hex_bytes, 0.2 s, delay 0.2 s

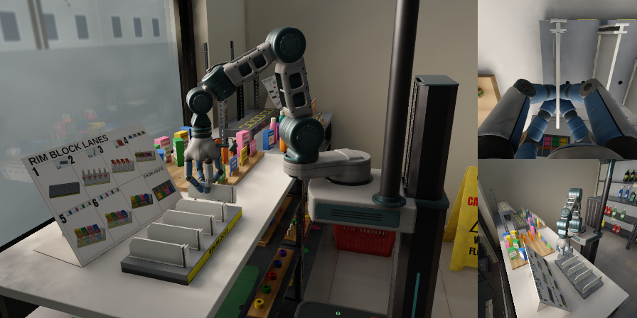R -118 430 1051, 0 100 0, -91 0 -42, 4, tips 0 -11 156, 12 0 157, 0 12 156, -11 0 156. Base. Camera 1395, -1 31 95, 100 4 0

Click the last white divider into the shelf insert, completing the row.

7F77FD81D80C8317F2FFF800800800800800800800800800800800800800800800
